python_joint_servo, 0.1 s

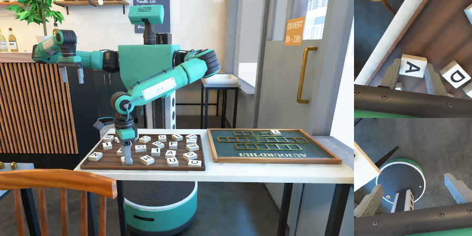R joints 109 70 -84 133 -69 102 -104, 387 -300 254, 0 0 -100, -18 -98 0, 110. L joints 95 23 -113 74 101 -70 -1, 697 136 26, 1 -1 -100, -77 -64 0, 43. Torso joints 566. Base. Camera 1423 530 429, -92 -25 -30, -26 97 -1
right.servo_j([1.894, 1.225, -1.467, 2.321, -1.208, 1.785, -1.815])
right.gripper.move(0.110)
left.servo_j([1.666, 0.400, -1.981, 1.298, 1.762, -1.227, -0.024])
left.gripper.move(0.043)
torso.move(0.566)
base.move(0.000, 0.000, 0.000)

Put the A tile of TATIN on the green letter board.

left.servo_j([1.669, 0.400, -1.979, 1.300, 1.763, -1.230, -0.023])
left.gripper.move(0.035)
